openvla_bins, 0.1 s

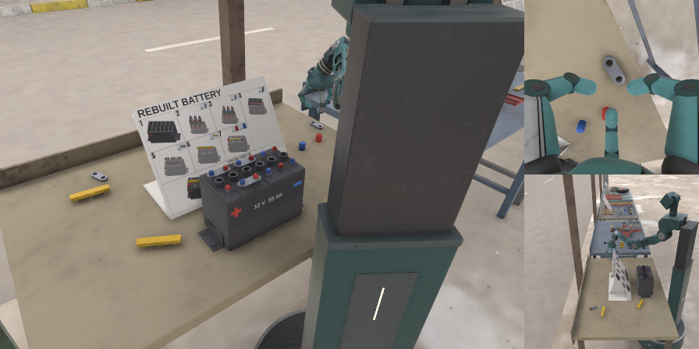R 206 -244 1382, -1 82 57, 92 23 -33, 44, tips 0 -30 136, 26 15 136, -26 15 136. Base. Camera 664, 1 -82 -57

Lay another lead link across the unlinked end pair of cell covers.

128 135 133 128 128 128 79 128 126 128 129 129 128 128 128 128 128 128 128
